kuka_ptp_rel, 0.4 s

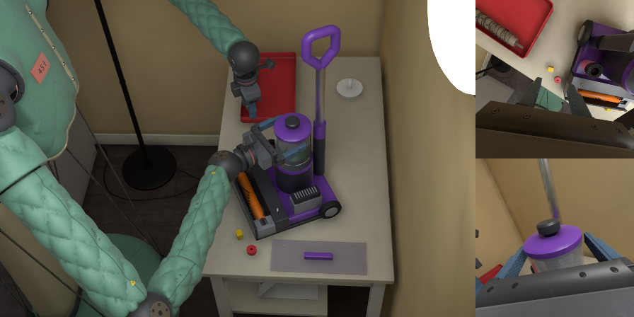R joints 40 34 -83 109 -54 -45 102, 712 60 263, 86 51 0, 51 -86 -1, 110. L joints 35 51 -61 117 54 -89 78, 595 235 182, 0 0 -100, 34 -94 0, 50. Torso joints 864. Base. Camera 692 -1118 1652, -7 62 -78, 100 1 -8

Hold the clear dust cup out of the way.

R: PTP_REL {A1 0.41, A2 -0.75, A3 0.13, A4 -1.11, A5 0.14, A6 0.39, A7 0.18}
R: GRIP(62.2)
L: PTP_REL {A1 -0.01, A2 -0.02, A3 -0.02, A4 0.02, A5 -0.05, A6 -0.01, A7 0.04}
